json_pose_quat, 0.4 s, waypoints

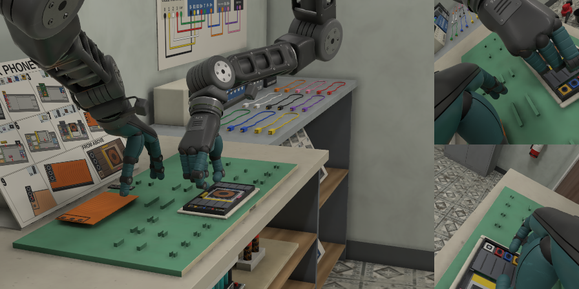R 122 53 46, -16 3 -99, 1 100 3, 21, tips 17 22 107, 17 72 107, 6 44 74, -10 40 66. L 236 107 64, 0 0 -100, 3 100 0, 96, tips 16 13 123, 23 -105 125, 6 -106 125, -10 -40 65. Base. Camera -337 1139 419, 37 -90 -24, -93 -38 -1
{"right": {"position": [0.122, 0.053, 0.046], "rotation": [0.083, -0.002, -0.996, -0.013], "gripper": 0.021, "thumb": [0.017, 0.022, 0.107], "index": [0.017, 0.072, 0.107], "middle": [0.006, 0.044, 0.074], "ring": [-0.010, 0.040, 0.066]}, "left": {"position": [0.236, 0.107, 0.064], "rotation": [0.000, -0.015, -1.000, -0.002], "gripper": 0.096, "thumb": [0.016, 0.013, 0.123], "index": [0.023, -0.105, 0.125], "middle": [0.006, -0.106, 0.125], "ring": [-0.010, -0.040, 0.065]}, "base": [0.000, 0.000, 0.000]}

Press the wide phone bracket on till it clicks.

{"right": {"position": [0.121, 0.053, 0.051], "middle": [0.006, 0.044, 0.073]}, "left": {"thumb": [0.015, 0.012, 0.123], "index": [0.024, -0.106, 0.125], "ring": [-0.010, -0.040, 0.066]}}
